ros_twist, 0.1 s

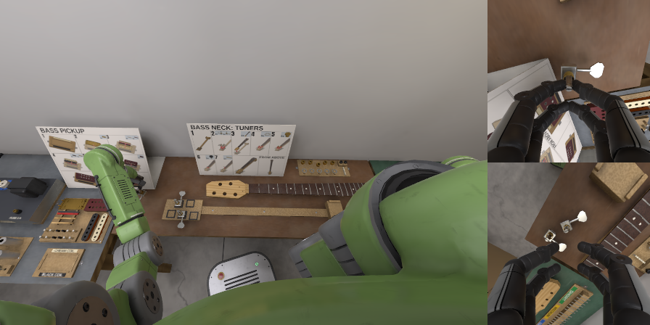R 160 -633 133, 1 0 -100, 94 33 1, 25, tips 18 -21 146, 18 21 147, -18 21 147, -18 -21 147. L 535 346 89, 10 15 -98, -84 55 -1, 4, tips 18 10 146, 18 -10 146, -18 -5 145, -18 5 145. Base. Head -16 57. Camera 100 -20 785, 52 -15 -84, -28 -96 0

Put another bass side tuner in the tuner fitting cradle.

right_twist: {linear: {x: 0.000, y: 0.000, z: 0.000}, angular: {x: 0.00, y: 0.00, z: 0.00}}
right_gripper: {position: 0.025}
right_thumb: {thumb_x: 0.000, thumb_y: 0.000, thumb_z: 0.000}
right_index: {index_x: 0.000, index_y: 0.000, index_z: 0.000}
right_middle: {middle_x: 0.000, middle_y: 0.000, middle_z: 0.000}
right_ring: {ring_x: 0.000, ring_y: 0.000, ring_z: 0.000}
left_twist: {linear: {x: -0.175, y: -0.152, z: 0.046}, angular: {x: 0.14, y: -0.19, z: 0.46}}
left_gripper: {position: 0.000}
left_thumb: {thumb_x: 0.000, thumb_y: 0.000, thumb_z: 0.000}
left_index: {index_x: 0.000, index_y: 0.000, index_z: 0.000}
left_middle: {middle_x: 0.000, middle_y: 0.000, middle_z: 0.000}
left_ring: {ring_x: 0.000, ring_y: 0.000, ring_z: 0.000}
cmd_vel: {linear: {x: 0.000, y: 0.000}, angular: {z: 0.00}}
head: {pan: 0.00, tilt: 0.00}
